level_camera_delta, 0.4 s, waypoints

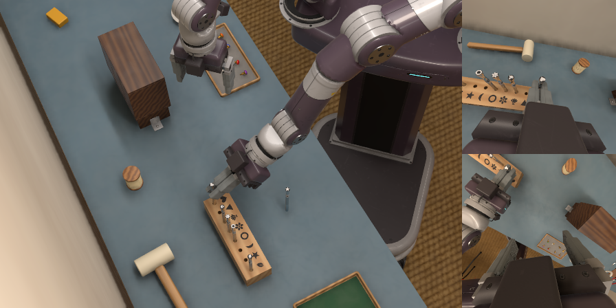R -120 1272 860, 0 100 0, -95 0 31, 94. L -110 1449 690, -73 57 -37, -45 1 90, 6. Camera 1546, -5 88 47, 100 5 0

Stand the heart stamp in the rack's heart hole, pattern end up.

R500500500500500500500 L500511500500500500495
